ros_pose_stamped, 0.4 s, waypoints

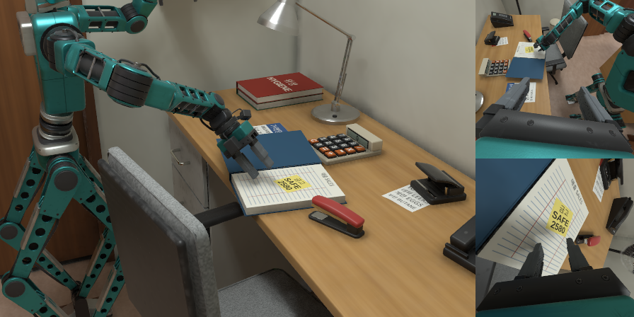R 475 -479 812, 48 -46 -74, 53 -52 67, 46. L 425 36 1170, -15 -75 -64, -96 26 -7, 94. Camera -98 -1781 1522, 33 84 -43, 93 -37 -2
right_pose: {position: {x: 0.4746, y: -0.4793, z: 0.8125}, orientation: {x: 0.861, y: 0.361, z: 0.143, w: 0.329}}
right_gripper: {position: 0.0459}
left_pose: {position: {x: 0.4246, y: 0.0362, z: 1.1702}, orientation: {x: 0.539, y: -0.727, z: 0.284, w: 0.315}}
left_gripper: {position: 0.0940}

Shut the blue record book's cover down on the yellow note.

right_pose: {position: {x: 0.4900, y: -0.4062, z: 0.8449}, orientation: {x: 0.910, y: 0.246, z: 0.109, w: 0.316}}
right_gripper: {position: 0.0605}
left_pose: {position: {x: 0.4250, y: 0.0365, z: 1.1700}, orientation: {x: 0.539, y: -0.727, z: 0.285, w: 0.316}}
